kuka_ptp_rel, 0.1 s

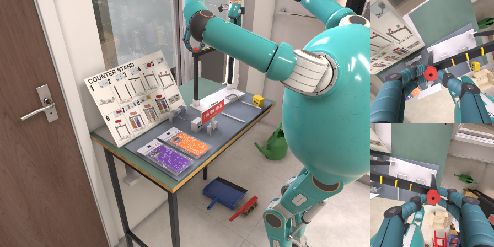R joints 115 56 -80 80 -71 97 -53, 524 -160 310, 0 1 -100, 22 -98 -1, 18, tips 0 -18 145, 12 18 146, -12 17 147. L joints 113 41 -72 66 -78 101 -70, 552 84 309, 0 -1 -100, -52 -85 1, 18, tips 0 17 145, 12 -18 146, -12 -17 146. Torso joints 468. Base. Camera -206 1001 713, 56 -61 -55, -75 -66 -3

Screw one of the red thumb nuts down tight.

R: PTP_REL {A1 0.53, A2 0.07, A3 -0.82, A4 0.23, A5 0.28, A6 -0.49, A7 11.85}
R: GRIP(3.6)
L: PTP_REL {A1 -0.21, A2 0.18, A3 0.34, A4 0.38, A5 -0.13, A6 0.18, A7 -4.55}
L: GRIP(2.8)
